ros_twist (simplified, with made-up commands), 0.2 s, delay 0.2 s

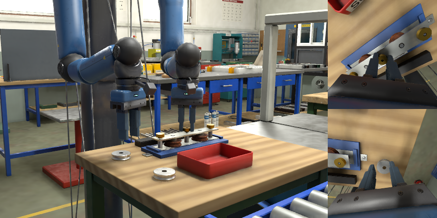R 418 -195 957, 0 0 -100, 30 -95 0, 36. L 412 20 945, -1 0 -100, -71 -70 0, 23. Base. Camera 1235 -698 1191, -78 60 -17, 61 80 0

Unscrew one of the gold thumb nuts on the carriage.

right_twist: {linear: {x: 0.000, y: 0.000, z: 0.000}, angular: {x: 0.00, y: 0.00, z: 0.00}}
right_gripper: {position: 0.036}
left_twist: {linear: {x: 0.000, y: 0.000, z: 0.000}, angular: {x: 0.00, y: 0.00, z: 0.00}}
left_gripper: {position: 0.038}
cmd_vel: {linear: {x: 0.000, y: 0.000}, angular: {z: 0.00}}
